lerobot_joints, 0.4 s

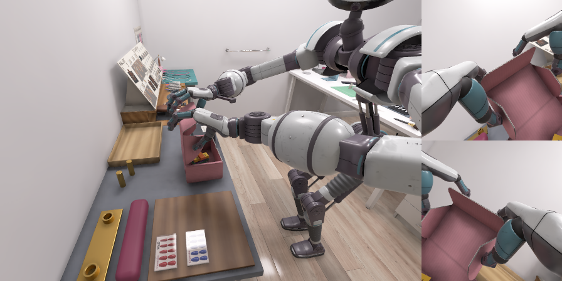R joints 85 39 -69 116 -2 -42 68, 787 54 1008, 62 38 -69, 60 35 72, 88, tips 20 3 153, 30 112 155, 6 112 154. L joints 107 69 -97 125 -17 -45 101, 759 220 1008, 70 -17 -69, -68 15 -72, 90, tips 21 -2 153, 30 -112 154, 6 -113 154. Torso joints 426. Base. Camera 696 833 1375, -4 -84 -54, -100 4 0
{"right_j1.pos": 84.7, "right_j2.pos": 39.1, "right_j3.pos": -68.9, "right_j4.pos": 115.5, "right_j5.pos": -2.3, "right_j6.pos": -41.7, "right_j7.pos": 68.3, "right_grip.pos": 74, "right_thumb_x.pos": 20.5, "right_thumb_y.pos": 3.4, "right_thumb_z.pos": 153.0, "right_index_x.pos": 30.1, "right_index_y.pos": 112.3, "right_index_z.pos": 154.7, "right_middle_x.pos": 5.9, "right_middle_y.pos": 112.0, "right_middle_z.pos": 154.4, "left_j1.pos": 106.7, "left_j2.pos": 68.6, "left_j3.pos": -97.5, "left_j4.pos": 125.4, "left_j5.pos": -16.7, "left_j6.pos": -45.0, "left_j7.pos": 100.9, "left_grip.pos": 75, "left_thumb_x.pos": 20.7, "left_thumb_y.pos": -2.3, "left_thumb_z.pos": 153.1, "left_index_x.pos": 30.0, "left_index_y.pos": -112.1, "left_index_z.pos": 154.5, "left_middle_x.pos": 6.1, "left_middle_y.pos": -112.6, "left_middle_z.pos": 154.2, "t1.pos": 425.6, "forward.pos": 0.0, "left.pos": 0.0, "turn_left.pos": 0.0}

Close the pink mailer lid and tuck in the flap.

{"right_j1.pos": 84.9, "right_j2.pos": 39.0, "right_j3.pos": -69.1, "right_j4.pos": 115.5, "right_j5.pos": -2.2, "right_j6.pos": -41.8, "right_j7.pos": 68.0, "right_grip.pos": 74, "right_thumb_x.pos": 23.1, "right_thumb_y.pos": 4.6, "right_thumb_z.pos": 153.3, "right_index_x.pos": 30.1, "right_index_y.pos": 112.5, "right_index_z.pos": 154.6, "right_middle_x.pos": 5.9, "right_middle_y.pos": 112.2, "right_middle_z.pos": 154.4, "left_j1.pos": 106.9, "left_j2.pos": 68.5, "left_j3.pos": -97.5, "left_j4.pos": 125.4, "left_j5.pos": -16.4, "left_j6.pos": -44.8, "left_j7.pos": 100.3, "left_grip.pos": 73, "left_thumb_x.pos": 23.0, "left_thumb_y.pos": -4.8, "left_thumb_z.pos": 153.4, "left_index_x.pos": 29.5, "left_index_y.pos": -111.7, "left_index_z.pos": 154.6, "left_middle_x.pos": 6.0, "left_middle_y.pos": -113.0, "left_middle_z.pos": 154.2, "t1.pos": 425.6, "forward.pos": 0.2, "left.pos": -0.2, "turn_left.pos": 0.0}
